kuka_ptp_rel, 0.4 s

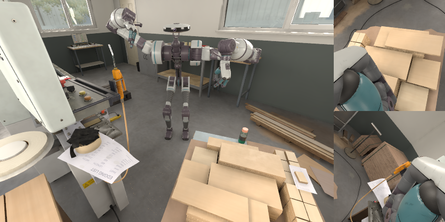R joints 35 120 31 126 102 -50 19, 595 -271 1302, 37 -12 -92, 81 53 25, 0, tips 30 54 100, 26 60 154, 8 55 93. L joints 126 69 -75 112 86 -96 76, 664 339 1058, -27 -31 -91, -80 -46 39, 0, tips 30 -55 100, 26 -59 153, 9 -55 93. Torso joints 355. Base. Camera 1686 180 1461, -84 -16 -52, -17 99 -3

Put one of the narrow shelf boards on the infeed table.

R: PTP_REL {A1 -0.06, A2 0.13, A3 0.06, A4 0.01, A5 0.01, A6 0.04, A7 0.09}
L: PTP_REL {A1 -0.03, A2 0.06, A3 0.00, A4 -0.03, A5 0.01, A6 0.06, A7 -0.08}
SET_base({forward -17.3, left 39.9, turn_left 0.63})
